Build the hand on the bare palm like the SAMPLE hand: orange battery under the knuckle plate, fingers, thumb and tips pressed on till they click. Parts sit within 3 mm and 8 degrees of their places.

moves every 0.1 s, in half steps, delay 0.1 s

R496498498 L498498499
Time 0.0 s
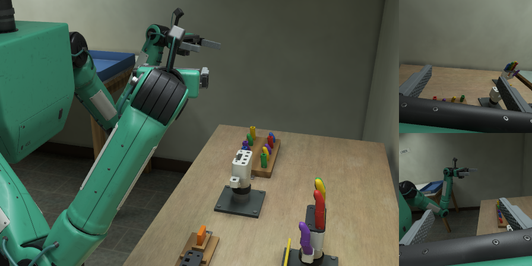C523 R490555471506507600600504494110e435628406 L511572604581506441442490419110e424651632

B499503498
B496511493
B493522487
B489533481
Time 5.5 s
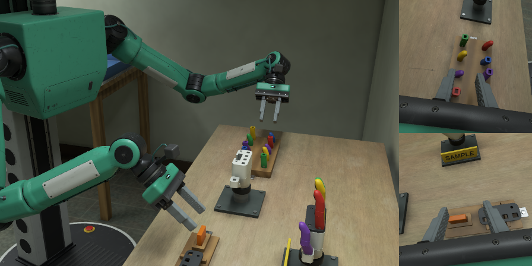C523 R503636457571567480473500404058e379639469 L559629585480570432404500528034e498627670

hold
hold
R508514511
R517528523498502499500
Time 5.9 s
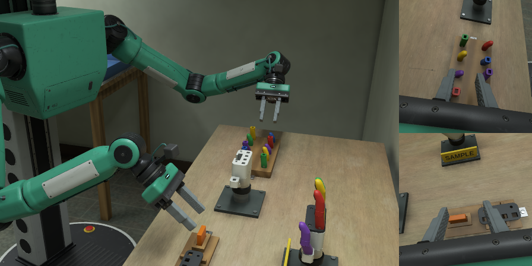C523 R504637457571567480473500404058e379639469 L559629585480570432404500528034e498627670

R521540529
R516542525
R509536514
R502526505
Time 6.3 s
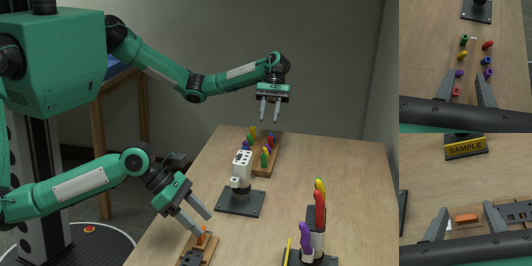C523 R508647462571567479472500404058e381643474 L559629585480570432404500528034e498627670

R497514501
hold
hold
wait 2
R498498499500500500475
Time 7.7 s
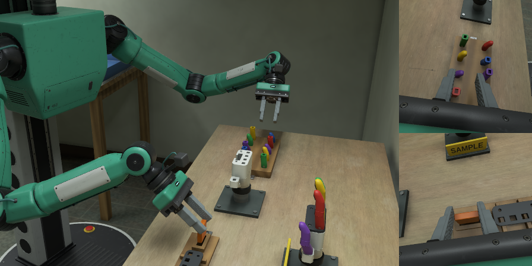C523 R508638463571567479472499404039e383641473 L559629585480570432404500528034e498627670

R509416534e546482502
R516420554
R522426569
R523430576e561470505 L497496501
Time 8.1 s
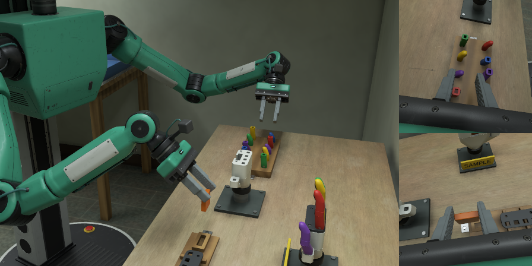C523 R512622475571567479472499404039e394637474 L559629585480570432404500528034e498627670

R526442579e556458496
R528450583501500498500e555450491
R530466588e554450492
R532478592e556444493
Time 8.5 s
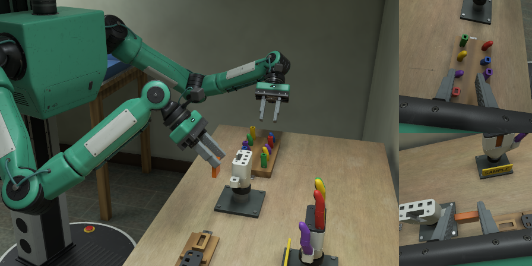C523 R518613491572566478471500404039e406627472 L559629585480570432404500528034e498627670

R535488591e555446502
R534492586e554448509
R525496572e546464516
R517496552e534474513
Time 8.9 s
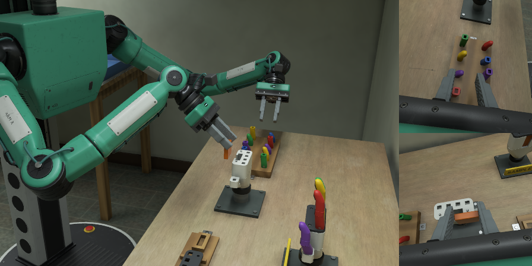C523 R526612511572566478471500404039e417617474 L559629585480570432404500528034e498627670

R507498529e519484508
hold
R496498498
hold
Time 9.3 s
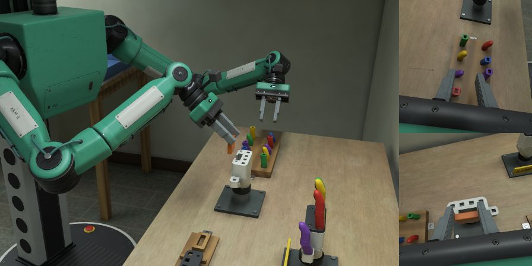C523 R527612513572566479472500404039e419614474 L559629585480570432404500528034e498627670

hold
hold
R506498497494500490500e498490492
R515498497489500483500e495482484
R516502495487500482500e494488486
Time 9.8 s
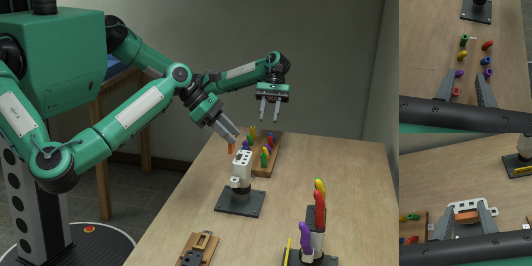C523 R528612513574563477472498404039e418613473 L559629585480570432404500528034e498626670

R514504496489498483500e495490488
R508508498492498489500e495488488
R501510498497500494500e498488490
R497508501
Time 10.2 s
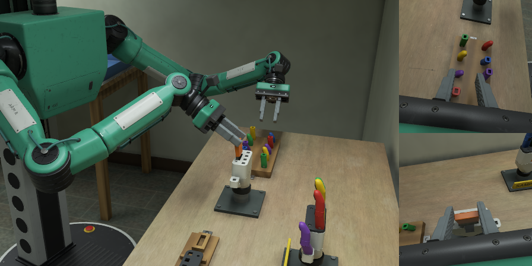C523 R531613512580553473472494404039e417610470 L559629585480570432404500528034e498627670

R496502503
R495500504
R494500506502500501500
R496502503505500507500
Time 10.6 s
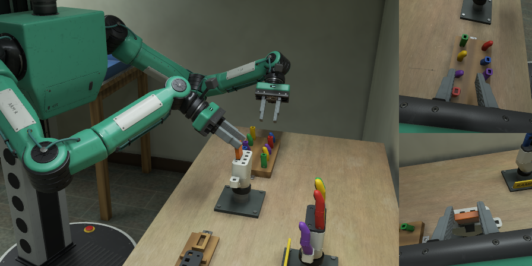C523 R531615513581553473472494404039e417611470 L559629585480570432404500528034e498627670

R500506500509500514500
R504512497513500518500
R505514496513498518500
R501508498510498512500
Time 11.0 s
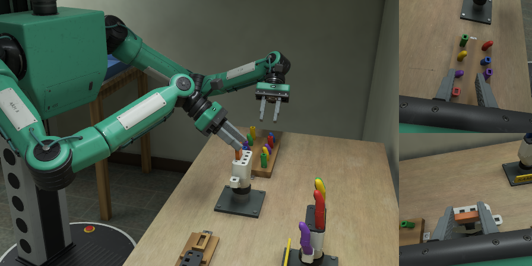C523 R532617512575562477472498404039e420609471 L559629585480570432404500528034e498627670

hold
hold
hold
R498514499502500501500
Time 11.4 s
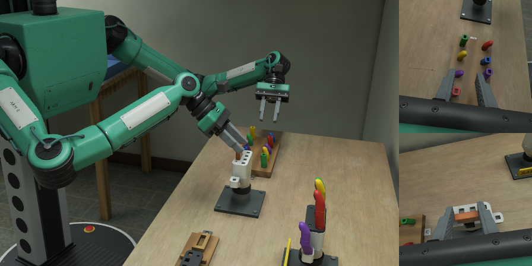C523 R532618512572566479472499404039e420609471 L559629585480570432404500528034e498627670

R498528499501500503500
R498522499501500503500
R498506499
hold
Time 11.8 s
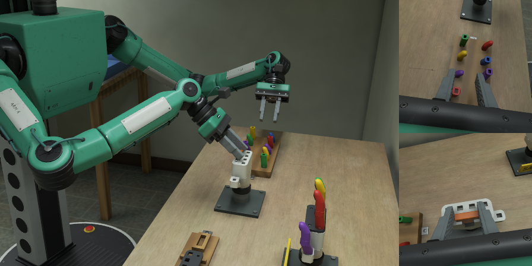C523 R533622512571567479472500404039e419610472 L559629585480570432404500528034e498627670

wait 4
R496498498
hold
hold
hold
R498496499500500500519
hold
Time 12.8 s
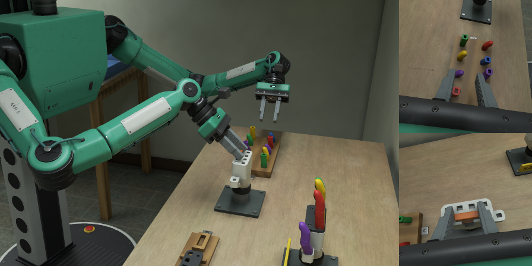C523 R533622512571567479472500404051e419610472 L559629585480570432404500528034e498627670

hold
hold
R496488498
R495466497
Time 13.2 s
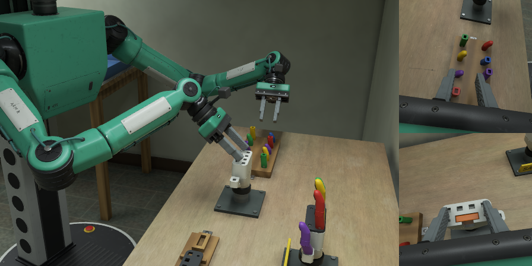C523 R533621512571567479472500404058e419610471 L559629585480570432404500528034e498627670

R490456481501510498500
R479464455502526501500
R466478428504540502500e492484485
R455492406504550502500e485466469
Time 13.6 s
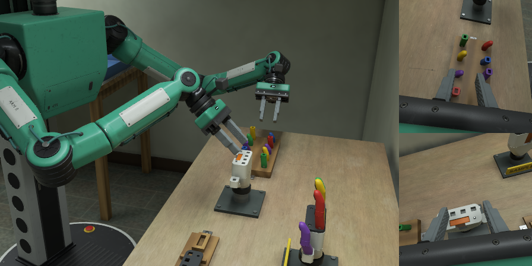C523 R528614500565568466452501412058e419606469 L559629585480570432404500528034e498627670

R449504396505556503500e481444458
R449510396505556503500e482432457
R452520402504556505500e488436467
R458530414504558505500e499444481
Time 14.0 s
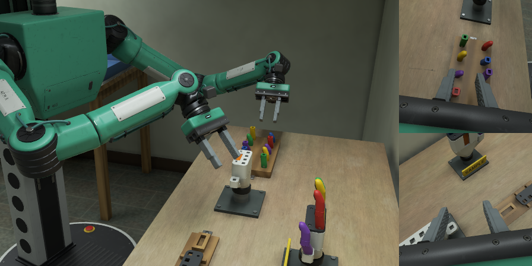C523 R518618479544571445420503439058e415593460 L559629585480570432404500528034e498627670

R460538422505558503500e506450492
R460542422504558502500e506454494
R458546421504558505500e511468501
R457546423504560505500e514484508
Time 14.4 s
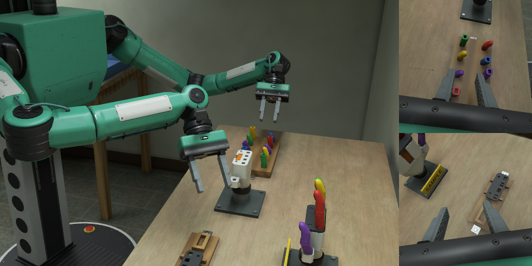C523 R510626464519573435404502474058e415584458 L559629585480570432404500528034e498627670

R458546426505560503500
R459546428505558503500e511514513
R462548432505552503500e516504513
R467546439504540502500
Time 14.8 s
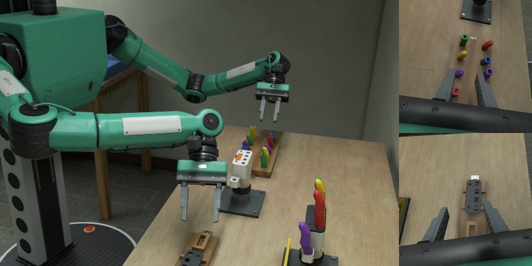C523 R501638446487576437402500520058e417584460 L559629585480570432404500528034e498627670

R474546447502526501500
R481546456
R489534469
R493516487
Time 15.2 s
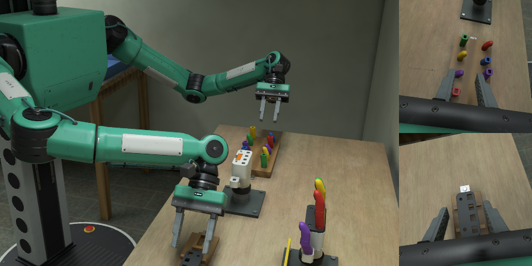C523 R498646438482577438404499528058e417588460 L559629585480570432404500528034e498627670

hold
hold
hold
R498512499
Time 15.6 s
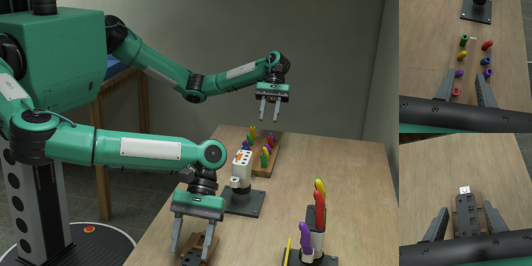C523 R498647438482577438404500527058e416589460 L559629585480570432404500528034e498627670

R498528499
R499530502498500499500
R499522502
R497512501
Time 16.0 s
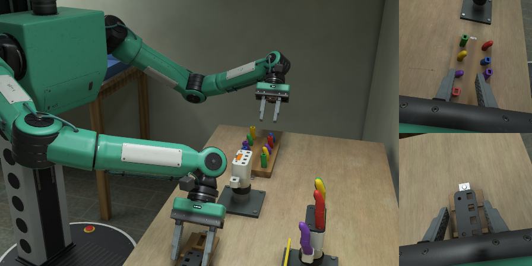C523 R499653438482576438404500527058e417591461 L559629585480570432404500528034e498627670

hold
hold
hold
R497498501500500500475
hold
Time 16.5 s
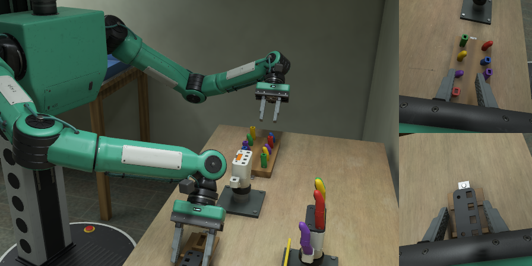C523 R499653438482576438404500527054e417592461 L559629585480570432404500528034e498627670

hold
hold
R497484501
R499460502501500498493
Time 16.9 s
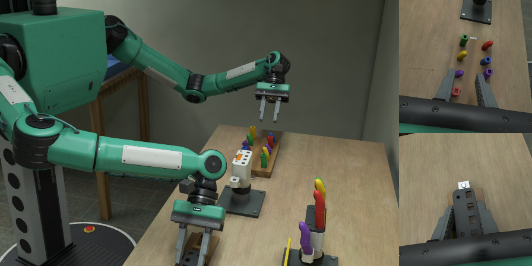C523 R498652438482576438404500527039e417591461 L559629585480570432404500528034e498627670

R502442508501492498504
R508442518500476500500
R514450525500456500500
R518460530500442500500
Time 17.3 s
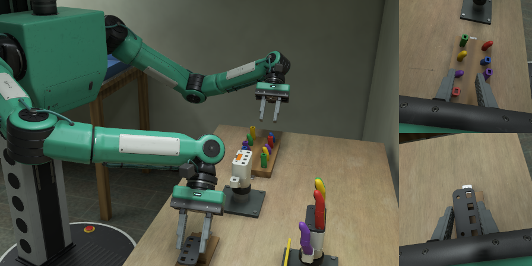C523 R501641442494576436401500510039e413585457 L559629585480570432404500528034e498627670

R520466535500434500500
R522468539500430500500
R522468544500430500500
R523466546501432498500
